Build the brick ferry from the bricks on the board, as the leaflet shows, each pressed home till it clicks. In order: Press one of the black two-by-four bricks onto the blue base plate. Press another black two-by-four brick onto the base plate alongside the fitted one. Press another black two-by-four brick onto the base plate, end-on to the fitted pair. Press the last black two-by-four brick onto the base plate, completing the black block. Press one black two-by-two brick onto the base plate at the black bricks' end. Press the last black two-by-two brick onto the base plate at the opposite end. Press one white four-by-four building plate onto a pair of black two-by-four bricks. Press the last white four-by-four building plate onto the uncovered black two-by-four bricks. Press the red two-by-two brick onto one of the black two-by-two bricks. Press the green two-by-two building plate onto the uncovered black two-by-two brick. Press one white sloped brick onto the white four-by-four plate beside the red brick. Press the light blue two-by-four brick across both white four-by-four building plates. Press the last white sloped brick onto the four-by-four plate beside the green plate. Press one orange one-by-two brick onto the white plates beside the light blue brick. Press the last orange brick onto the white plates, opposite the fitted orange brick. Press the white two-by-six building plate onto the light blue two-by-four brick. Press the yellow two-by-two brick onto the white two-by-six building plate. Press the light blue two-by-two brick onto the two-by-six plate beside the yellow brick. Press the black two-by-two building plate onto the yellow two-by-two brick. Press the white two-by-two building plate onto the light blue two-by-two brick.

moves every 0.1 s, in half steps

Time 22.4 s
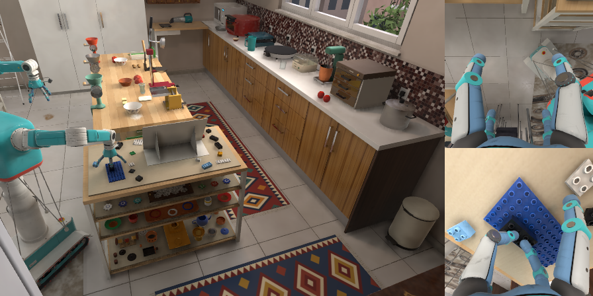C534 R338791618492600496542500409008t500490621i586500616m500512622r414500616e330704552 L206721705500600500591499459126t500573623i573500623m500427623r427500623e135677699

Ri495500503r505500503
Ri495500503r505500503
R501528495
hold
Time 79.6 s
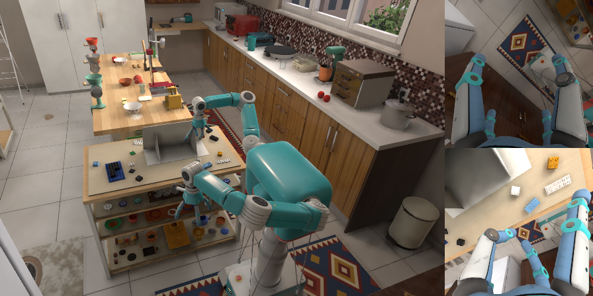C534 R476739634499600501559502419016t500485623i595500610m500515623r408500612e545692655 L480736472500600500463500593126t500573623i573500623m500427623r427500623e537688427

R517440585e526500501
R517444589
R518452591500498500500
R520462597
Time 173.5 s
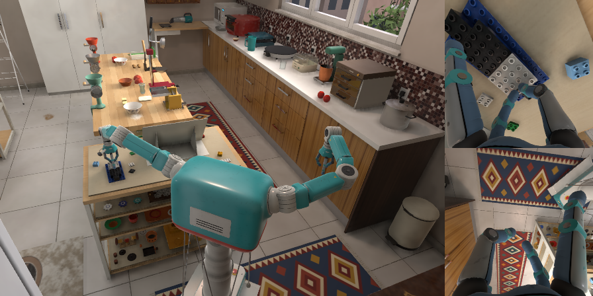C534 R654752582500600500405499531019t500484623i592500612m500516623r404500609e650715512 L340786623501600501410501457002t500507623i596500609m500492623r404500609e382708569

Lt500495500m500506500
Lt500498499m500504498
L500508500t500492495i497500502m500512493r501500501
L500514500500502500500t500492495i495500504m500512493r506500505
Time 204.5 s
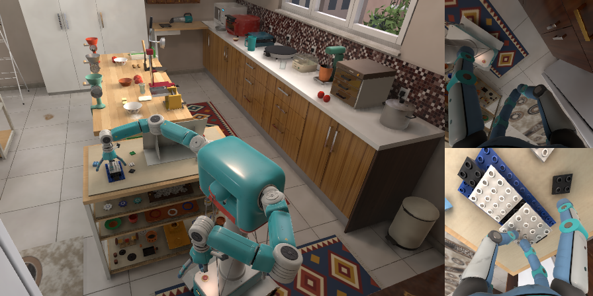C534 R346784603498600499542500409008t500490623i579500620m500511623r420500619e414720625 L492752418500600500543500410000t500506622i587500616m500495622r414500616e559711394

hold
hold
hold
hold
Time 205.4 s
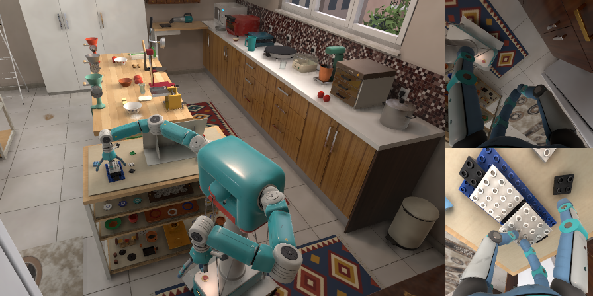C534 R345784603498600499543500410008t500490623i579500620m500511623r420500619e414720624 L492752418500600500543500410000t500506622i587500616m500495622r414500616e559711394

R496504505504502500500
R497514502
R499524498
R499522498500502500500
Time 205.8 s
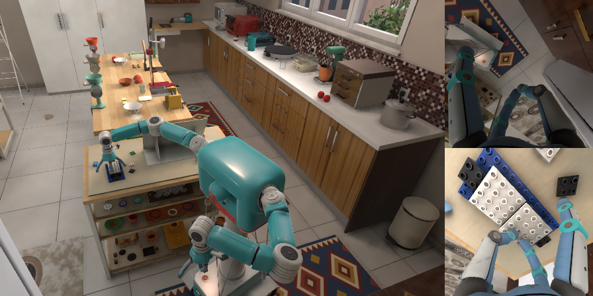C534 R345787604499600501542501409008t500490623i579500620m500511623r420500619e414721624 L492752418500600500543500410000t500506622i587500616m500495622r414500616e559711394

R499514498
hold
hold
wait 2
R502502499502498499500
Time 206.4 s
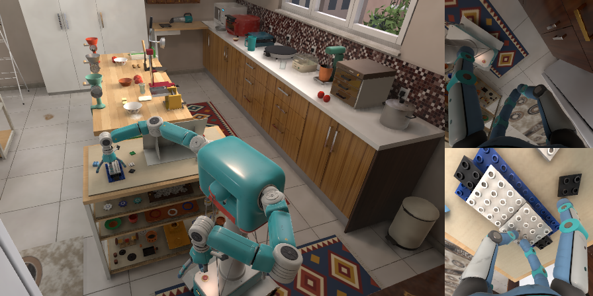C534 R345788604499600501541501409008t500490623i579500620m500511623r420500619e413722623 L492752418500600500543500410000t500506622i587500616m500495622r414500616e559711394

hold
hold
R499504498
R499508498
R499516498
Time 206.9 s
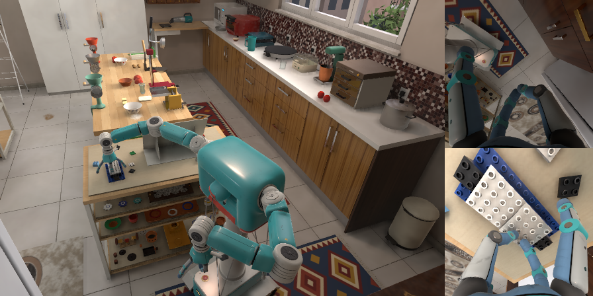C534 R345788604499600501542502409008t500490623i579500620m500511623r420500619e413722623 L492752418500600500543500410000t500506622i587500616m500495622r414500616e559711394

R499522498
R499530498
R499536498
R499538498
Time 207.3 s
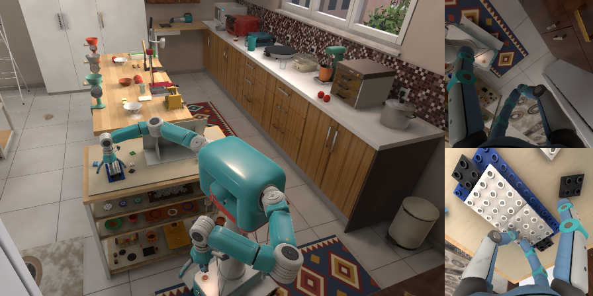C534 R345789604498600501542502409008t500490622i579500620m500511622r420500619e413723623 L493752417499600500543500410000t500506622i587500616m500495622r414500616e559711394

R499542498
hold
R499542498
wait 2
R499532498t500504498i502500499m500492497r499500500
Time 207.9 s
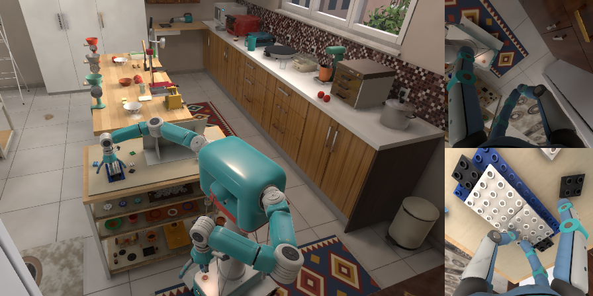C534 R345789604498600501542502409008t500491622i579500620m500512622r420500619e413723623 L493753417499600500543500410000t500506622i587500616m500495622r414500616e559711394

R499522498t500500499i507500497m500497499r494500497
R501512497t500495501i514500491m500502501r487500492
R499502498t500494501m500504501r487500491
R500490500t500494502i511500492m500506502r490500492
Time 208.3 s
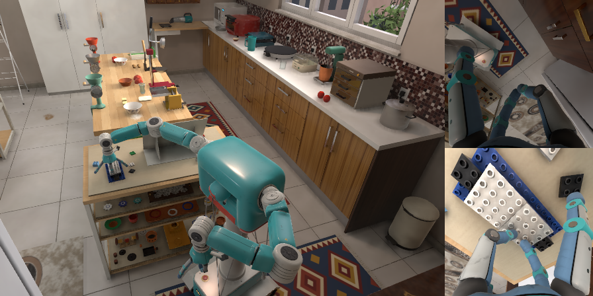C534 R345789604499600501542501409013t500486622i591500613m500513622r407500612e413723623 L492753417500600500543500410000t500506622i587500616m500495622r414500616e559711394

R503480501t500494502i506500495m500506502
R512482505t500498501i504500497m500502501r497500497
R524494509499500498500t500505500m500496500
R530502512m500494500
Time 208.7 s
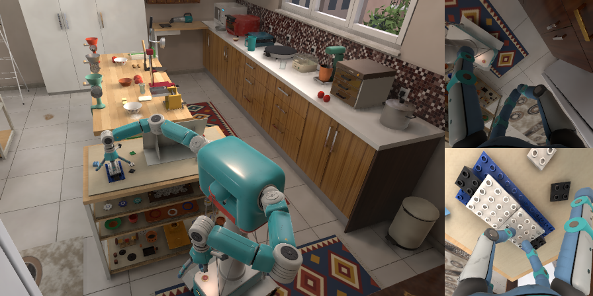C534 R348786606500600501542501409016t500486624i597500608m500515624r407500611e415720626 L492752418500600500543500410000t500506622i587500616m500495622r414500616e559711394

R530504512501500497500t500506500m500494500
R520502507t500506500m500494500
Rt500506500m500494500
Rt500506499m500494499
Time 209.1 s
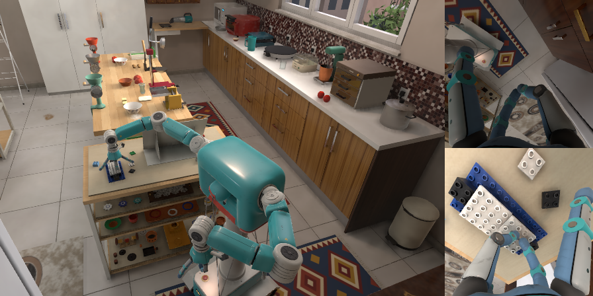C534 R352786607501600501542501409002t500493624i597500608m500508624r407500611e418717630 L492752418500600500543500410000t500506622i587500616m500495622r414500616e559711394

Rm500495499
R499504498t500505497i499500501m500492496r497500498
R499510498t500509494i497500503m500486491r500500499
R500516500t500509495i493500505r504500503
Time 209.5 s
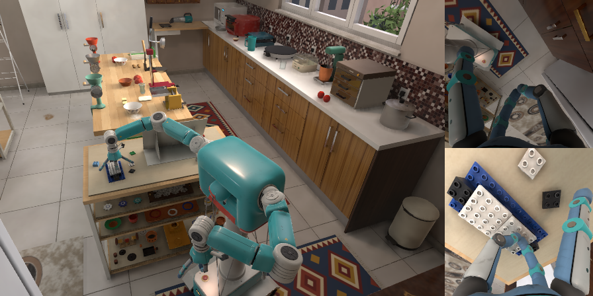C534 R352787607501600501542501409000t500496622i595500610m500505623r407500611e418718629 L492752418500600500543500410000t500506622i587500616m500495622r414500616e559711394

R500518500t500503499i493500505m500495498r505500504
R501518497t500502499i495500504m500496498r505500504
R501524497t500504498i495500504m500493496r505500504
R501534497501500497500t500509494i495500504m500486491
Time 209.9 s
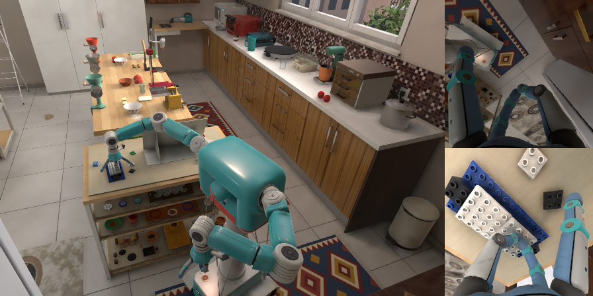C534 R352788607500600501542501409000t500496622i588500615m500504622r412500615e418718629 L492752417499600500543500410000t500506622i587500616m500495622r414500616e559711394

R499538498t500513492i496500503m500482488r504500503
R497540499i497500502
R497540499
R497536499
Ri498500501
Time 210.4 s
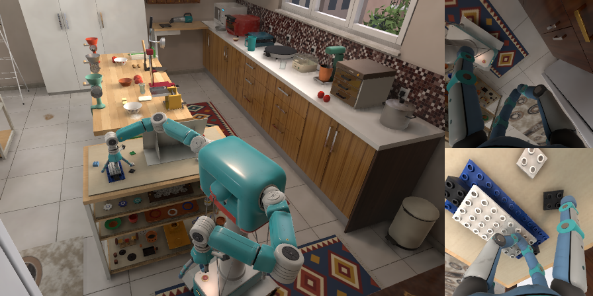C534 R352789607500600501542501409000t500496622i584500618m500503621r416500618e418719629 L493753417499600500543500410000t500506622i587500616m500495622r414500616e559711394

hold
R497534499i498500501
R497526499i498500501
R497516499i497500501
R497504499
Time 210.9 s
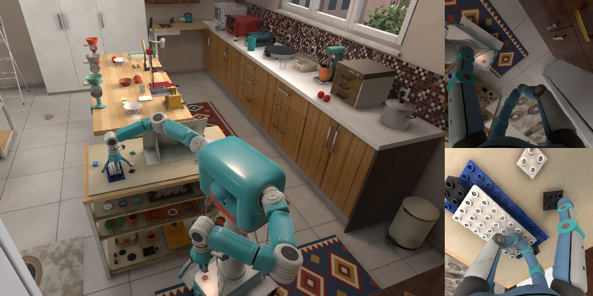C534 R352789607501600501542501409000t500496622i580500620m500503621r416500618e418719629 L492753417500600500543500410000t500506622i587500616m500495622r414500616e559711394

R497496499i497500501
R499492498i496500502
R498490497t500511493m500484490
R486492492t500512493m500483489
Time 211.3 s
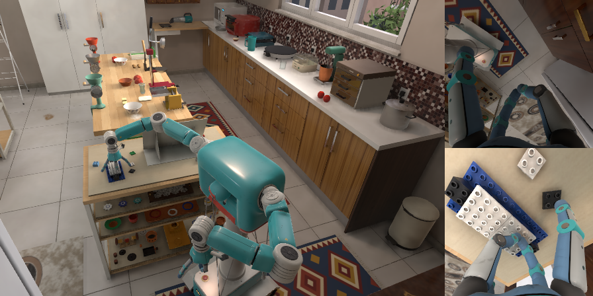C534 R352787607501600501542501409000t500496622i576500622m500504622r416500618e418718629 L492752418500600500543500410000t500506622i587500616m500495622r414500616e559711394

R474498487t500512492m500482488
R468502481
R468504481
R479510487
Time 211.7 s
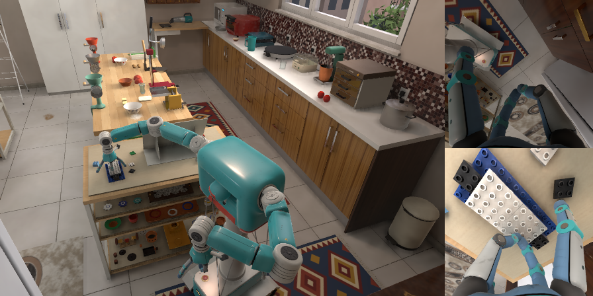C534 R345787604501600501542500409000t500496622i575500622m500504622r416500618e413722623 L492752417500600500543500410000t500506622i587500616m500495622r414500616e559711394

R493516495t500509494i497500501m500486491r502500501
R497518499t500502499i496500501m500496498r503500502
R499518498t500501499i502500499m500497499r499500499
R499526498t500504498i508500496m500494497r497500498
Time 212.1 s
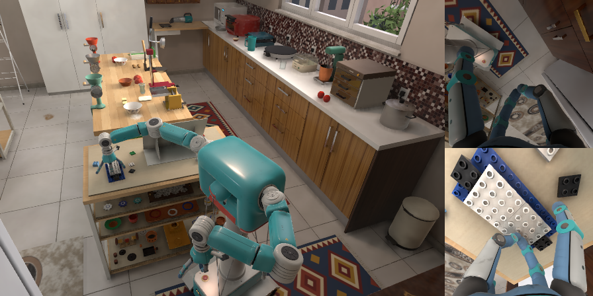C534 R345788604501600501542501409000t500496622i574500622m500504622r417500619e413724622 L492752417500600500543500410000t500506622i587500616m500495622r414500616e559711394

R499536498t500509494i509500496m500487492r495500497
R499540498t500512492i504500498m500483488r496500497
R499544498i499500501r498500498
Rt500513493i496500502m500484490r501500500
